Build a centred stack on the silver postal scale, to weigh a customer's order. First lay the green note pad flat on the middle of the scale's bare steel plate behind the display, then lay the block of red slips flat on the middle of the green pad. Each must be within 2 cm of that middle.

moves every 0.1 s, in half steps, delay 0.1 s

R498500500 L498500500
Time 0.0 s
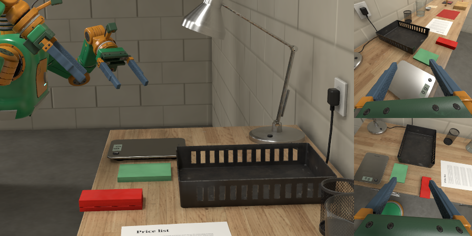C515 R443558569567574503508497400080e380542531 L467577639547551428418495443080e419580715

R500502500 L498502499500498502500
R504506501502500501500 L501504496501496504500
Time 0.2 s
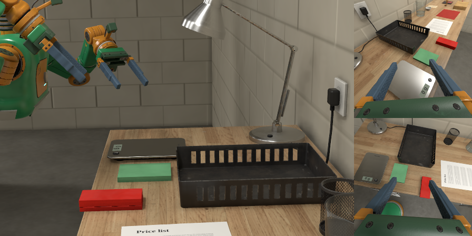C515 R443558569567574503508497400080e381542531 L467577639547552429418495443080e419580714

R512514499505500505500 L504508491500494510500
R520522497506500509500 L508514484502490518500
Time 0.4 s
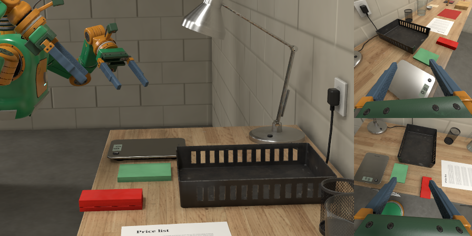C515 R445559569566575505508499400080e382543531 L467578638547554430420492441080e421580713

R530532497509500512500 L511520477503486522500
R536538498511502514460 L514526472502484526460
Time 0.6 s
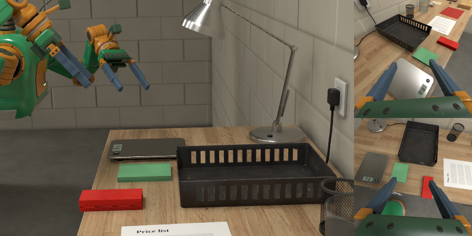C515 R448563569562578507508503400080e385544530 L469580635546558433424487437080e426580710

R537542500513502513460 L514530470502482528460
R535546502513502513460 L513532468504480528462
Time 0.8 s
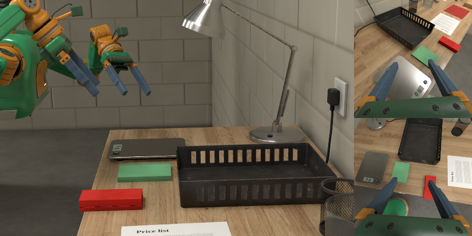C515 R453568568558581511507509401055e388545530 L471584632543564436430479432053e430580705

R536550506511500514500 L511532467506478527500
R537554508511500514500 L508534465506476527500
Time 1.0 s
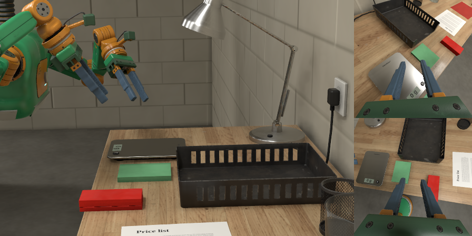C515 R456572569554583514506512401037e390546529 L472586629541568440436475427036e432579702

R536558512513502513500 L508538463504476526500
R534560515513502513500 L507540461504476524500
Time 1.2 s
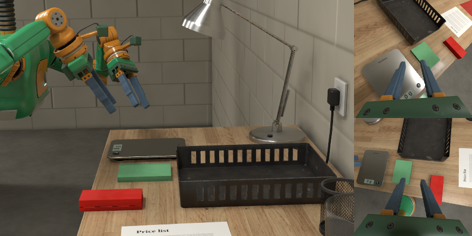C515 R461580570548586519505519402037e397551529 L474591624539575446448469420036e438579693

R535562517511502512500 L505542462503474522500
R534566521511502512500 L505546460503472522500
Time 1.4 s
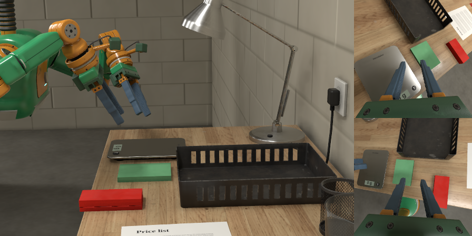C515 R465587571544587523504524403037e402556530 L475596619537579451459467415036e439579687

R531572526511504510500 L505548458503472522500
R531578528511504510500 L504550454503472520500
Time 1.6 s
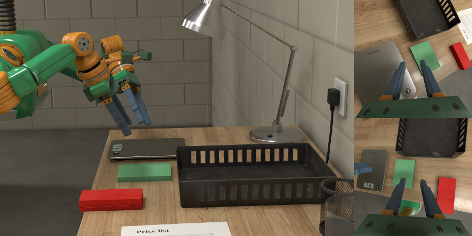C515 R469594573540588526501528404037e406561531 L476602614534583457472465411036e440580680

R528576530511502510500 L502550454500472516500
R524574531510502508500 L500548457499472515500
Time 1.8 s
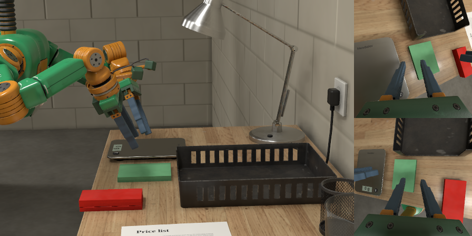C515 R472603576536588530500532405037e409566533 L476607609533586461484464408036e440581674

R521564528507502504500 L498542464498476511500
R514552525505502503500 L495534470500482508500
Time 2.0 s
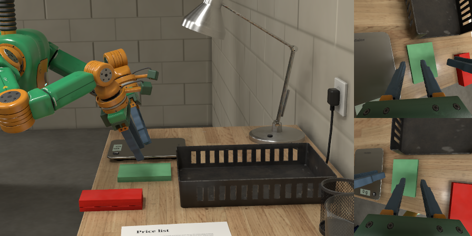C515 R475611579534588532498535406037e412570535 L477612605533588464494464407036e440581669

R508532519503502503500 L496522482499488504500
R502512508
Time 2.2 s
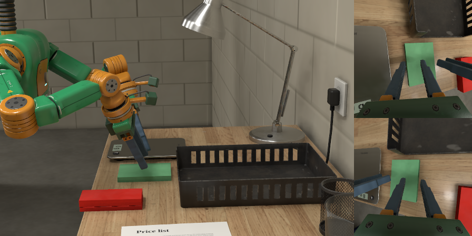C515 R476615581533589533497536407037e413573537 L476615602532588466500464407036e439582666

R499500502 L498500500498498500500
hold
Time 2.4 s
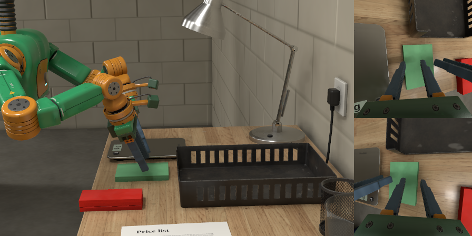C515 R476615581533589533497536407037e413573537 L477615602532588466500464407036e439582666

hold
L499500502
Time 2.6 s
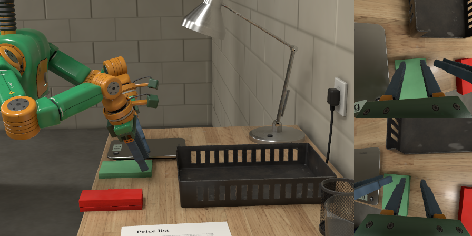C515 R476615581533589533497536407037e413573537 L476615602532588466501464407036e439582666

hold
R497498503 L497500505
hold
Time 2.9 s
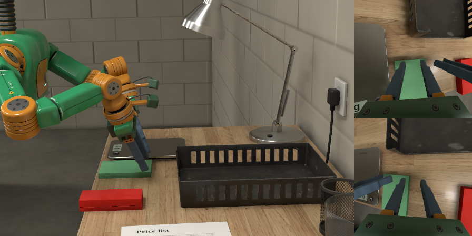C515 R476615581533589533497536407037e413573537 L477615602532588466501464407036e439582666

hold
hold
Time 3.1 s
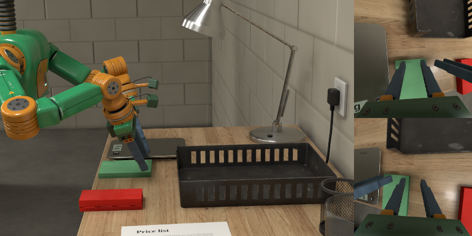C515 R476615581533589533497536407037e413573537 L476615602532588466501464407036e439582666

R493500512 L492500510
R485502524 L484502518
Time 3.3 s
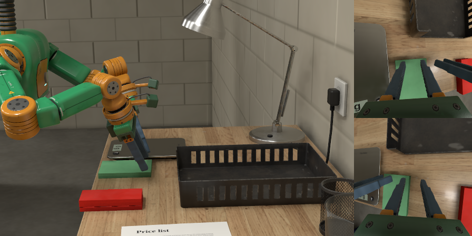C515 R476615581533589533497536407037e413573537 L476615602532588466501464407036e439582667

R472504539502500500500 L472502531e500508533
R463506552 L464504541e498508546
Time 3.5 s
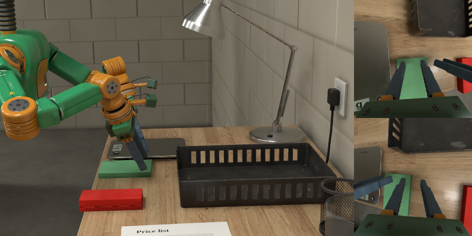C515 R475615583533589533497536407037e413573537 L475615604532588466501464407036e438583668

R458508559500500500500 L460506546500502500500
R460510559 L459508545
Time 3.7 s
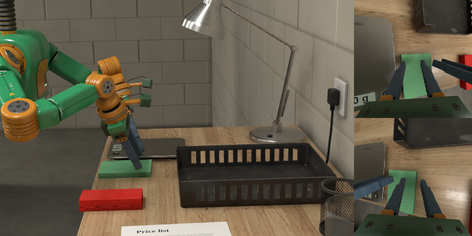C515 R470616590533588533497536407037e413575538 L470616609533588466500463407036e437585676

R467516545 L469506536
R478518530 L479504523
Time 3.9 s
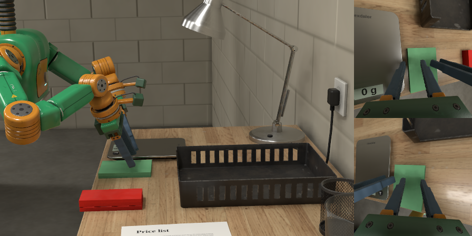C515 R467617595534588532496536407037e414576539 L467616613533588465499463407036e437586678

R489518515 L489502513
R495518503 L495502505
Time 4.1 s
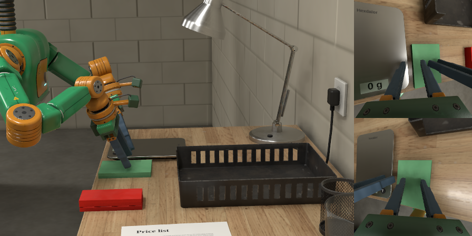C515 R465619598534588533497536407037e414578540 L465617616533588465499463407036e436587680

R497512495
R497512488500500502500
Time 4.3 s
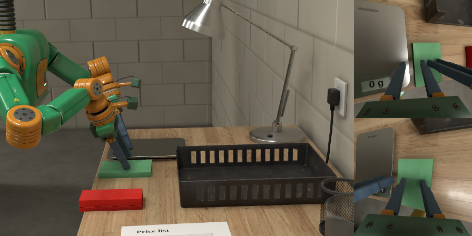C515 R465620599534588533497536407035e413578540 L464617616532588466500464407036e435587681

R498508482
R497502478 L501500496
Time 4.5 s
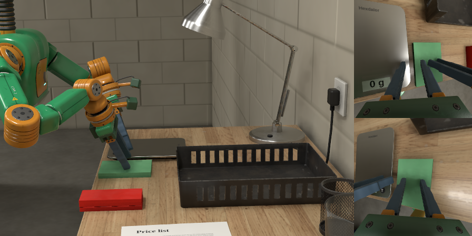C515 R464620598534588533497536407035e412577539 L464617617532588465500464407036e435587681

R499494480 L499500488
R501484477 L497500480
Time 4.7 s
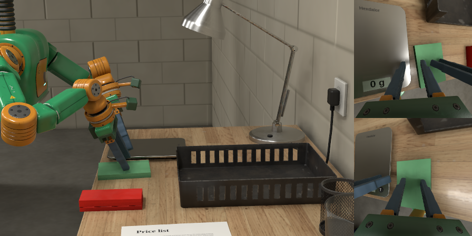C515 R464620595534588533497536407037e411576538 L465617616532588466500464407036e436587680

R498480464 L496498464e514484472
R495486454 L495498452e516480463
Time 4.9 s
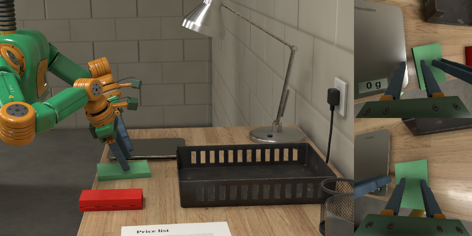C515 R465618592533588533497536407037e409573536 L465617613532588466500464407036e437586677

R497494468 L496498466e510488473
L497498488
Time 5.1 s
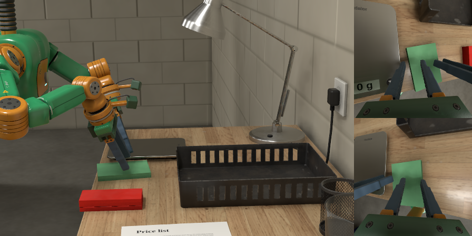C515 R464617588533588533497536407037e407571534 L464617609532588466500464407036e438585675

hold
hold
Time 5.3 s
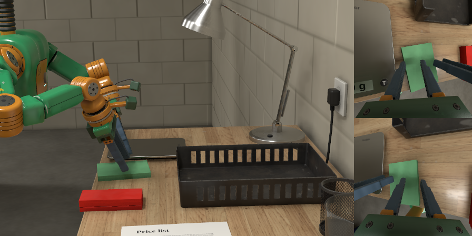C515 R464617586533588533497536407037e406570534 L464617607532588466500464407036e438584673

hold
hold
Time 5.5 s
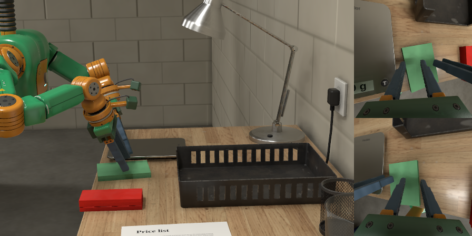C515 R464617587533588533497536407037e407570534 L464617607532588466500464407036e438584674

R496500499
L496500499
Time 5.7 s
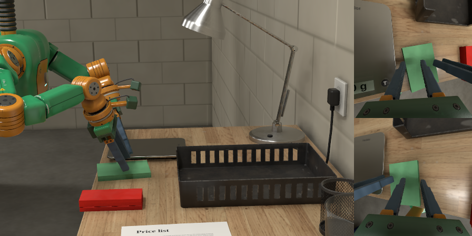C515 R464617587533588533497536407037e406570533 L464617607532588466500464407036e438584674

hold
hold
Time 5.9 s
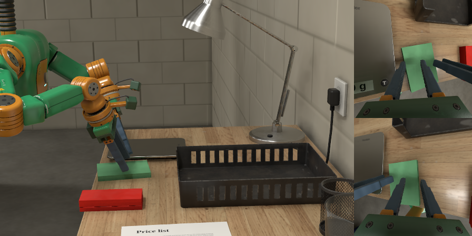C515 R464617587533588533497536407037e406570533 L464617607532588466500464407036e438584673

hold
R497500503500494500500 L495498503500494500500
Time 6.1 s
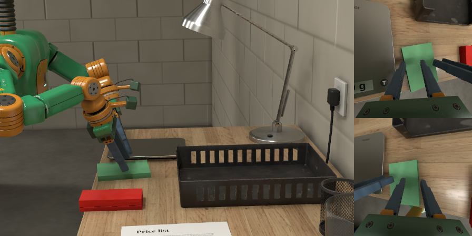C515 R464617587533588533497536407037e406570533 L464617607532588466500464407036e438584673

R497502503500488500500 L489500505498486500500e501496498
R499508502500484500500 L484506504498482499500e504494499
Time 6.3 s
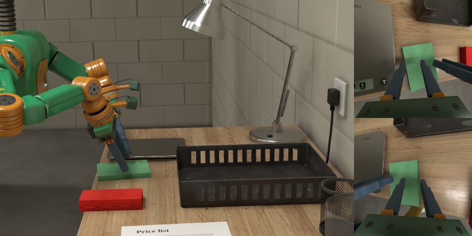C515 R464617587532588535501536407037e406570534 L463617607533588467505464407036e438584673

R499516504500482500500 L484512504500482498500e504492499
R497524505500486500500 L490522502500488500500e502494501
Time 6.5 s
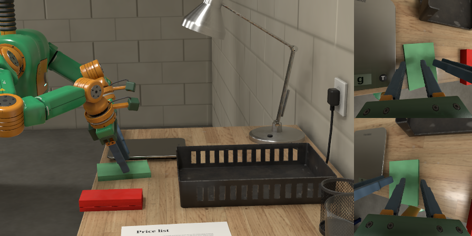C515 R464619587529588537507536407037e407571534 L462618607536588469511463408036e439583673

R499526502 L495528503e499500504
R498518500 L497518505
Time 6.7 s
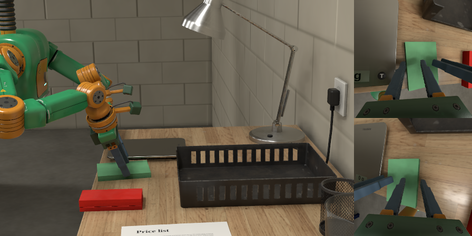C515 R464622587528588538510536407037e407572534 L461621607537588470513463408036e438583674

hold
hold
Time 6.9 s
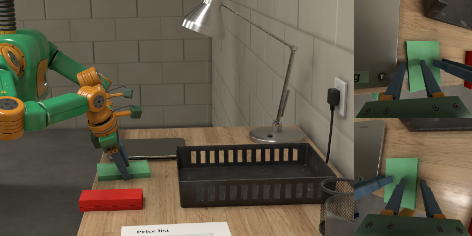C515 R464623587528588538510536407037e406572534 L461622607536588470513463408036e438584674

hold
L498500500
hold
R499498504
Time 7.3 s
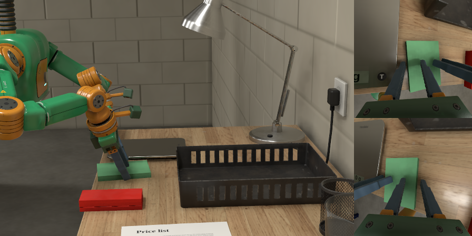C515 R464623587528588537509536407037e406572534 L461622607536588470513463408036e438584674

hold
hold
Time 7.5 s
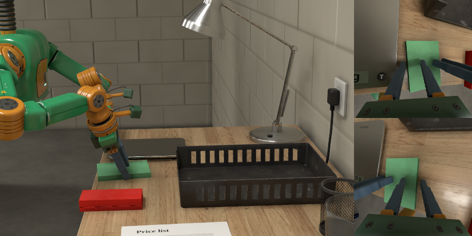C515 R464622587528588537509536407037e407572534 L461622607536588470513463408036e438584674

hold
R499500504 L498500500
R498502509 L498502499
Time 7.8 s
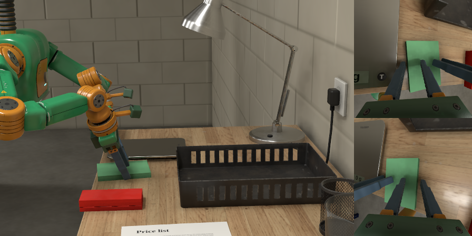C515 R464622587528588538509536407037e407572535 L461622607536588470513463408036e438584674

R497502515 L497504495
R496502519 L498502492
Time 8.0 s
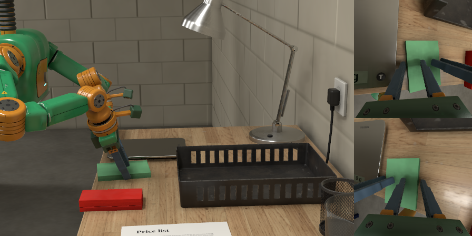C515 R464623588528588537509536407037e407573535 L461622607536588470513464408036e438584674

R495498515 L498498492
R495492514 L500490490
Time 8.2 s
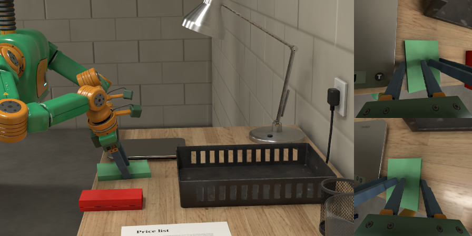C515 R464623589528589537509536407039e408574535 L461623606536588471513464408038e438584673

R495478514 L500476492
R495466514 L498462492e515476492
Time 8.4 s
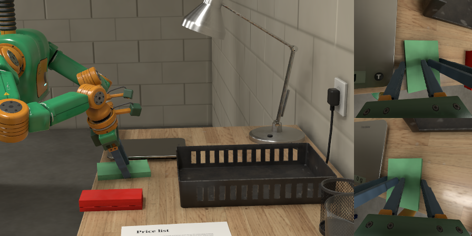C515 R464621590529589536509535407040e409573535 L462621606536589472513465407039e439582671

R495458514 L496456493e519468495
R496458511 L496458493e515472494
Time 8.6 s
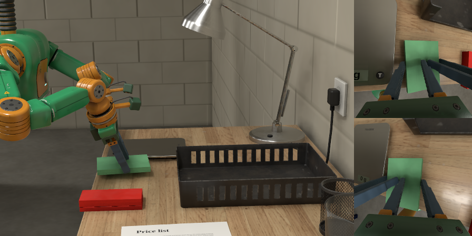C515 R464618590529589535509534406040e409573535 L461617606536589472513466407039e440581671

R496474511 L498472492
hold
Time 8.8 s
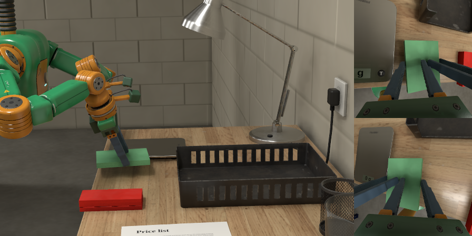C515 R464613590529589535509534406039e410571535 L461614606536589472513466407039e442577671

R497498513 L498496492
hold
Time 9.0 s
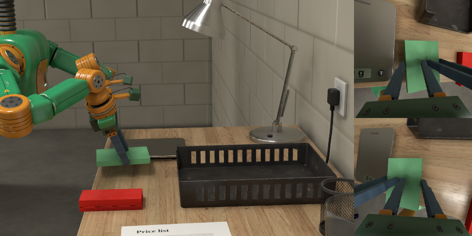C515 R464613590529589535509534406040e410571535 L461613606536589472513466407039e442577670

R497498513504498499506 L499498494496500499507
R499498521504500499500 L500498502
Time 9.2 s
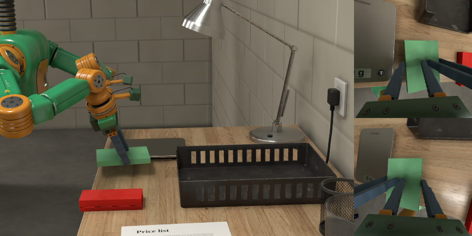C515 R464613590529589535509534406039e410571535 L461613606536589473513466407039e442577670

R502498534 L504496516494502499500
R506496554506502501500 L510496535494506499500
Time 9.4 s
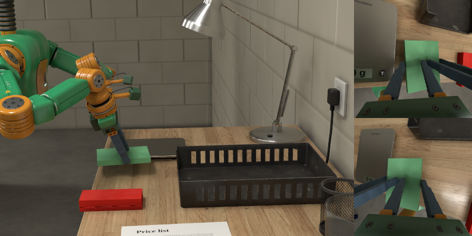C515 R465613592529589535509534406039e412573537 L462613608536589472513466407039e442577673

R511496571506504501500 L518496551496506499500
R518496584504506501500 L523496564496506499500
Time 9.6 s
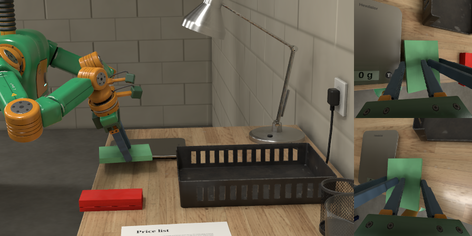C515 R466613598530589535507534406039e417576541 L464613614536589471511466407039e442577679

R521496590504506501500 L527496570496508499500
R525498591506506499500 L531500571496508501500
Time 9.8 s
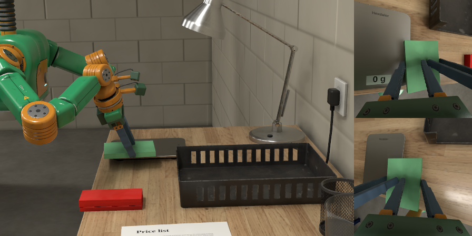C515 R469613606530590533504533406039e425579548 L467612622535589470508465407039e441576688

R531502587506506499500 L536502567496508501500
R536504584506504499500 L542504564496508499500
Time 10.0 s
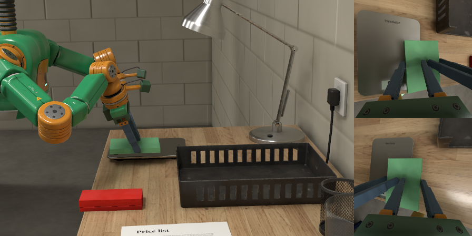C515 R473613614531589532502533406039e430580555 L471613630534589469506465406039e439576695

R539506579506504499500 L543506562496506499500
R535508572506504499500 L539510554496506499500
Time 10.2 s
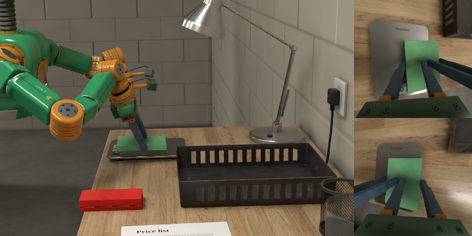C515 R477614622531590532500533406039e435580563 L476614638533589468504465406039e436575701

R529510561506504499500 L533512544498506499500
R519512545 L521514528
